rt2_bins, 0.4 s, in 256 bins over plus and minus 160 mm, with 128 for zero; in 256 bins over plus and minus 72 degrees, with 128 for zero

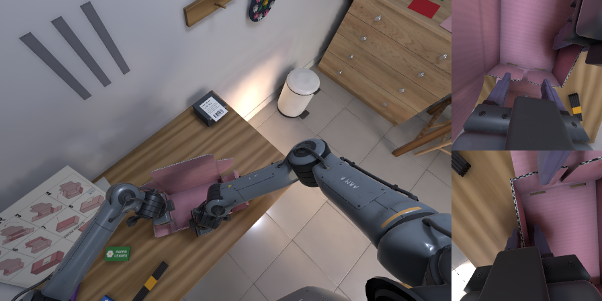R 291 78 24, 5 34 -94, 100 -7 3, 30. L 370 156 83, 1 0 -100, -100 7 -1, 66. Base. Camera 212 -21 927, 34 -14 -93, -38 -93 0

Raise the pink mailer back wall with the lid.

0 119 101 187 122 128 126 97 128 128 128 128 128 128 76 128 128 128
